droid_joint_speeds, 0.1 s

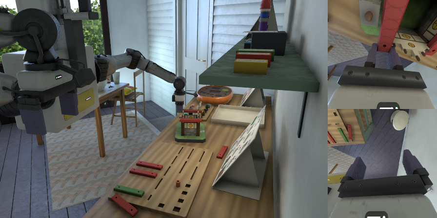R joints 16 119 3 125 125 -89 31, 312 -413 501, 0 0 -100, 0 -100 0, 94. L joints 74 92 -102 88 92 -63 6, 342 661 141, 0 0 -100, 17 -98 0, 27. Torso joints 555. Base. Camera 664 -821 690, -26 91 -34, 96 27 -2

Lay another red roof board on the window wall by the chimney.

[0.00, 0.00, 0.00, 0.00, 0.00, 0.00, 0.00, 0.00, -0.03, -0.02, -0.02, 0.00, 0.00, 0.05, 0.01, 1.00, 0.000, 0.000, 0.000, 0.00]
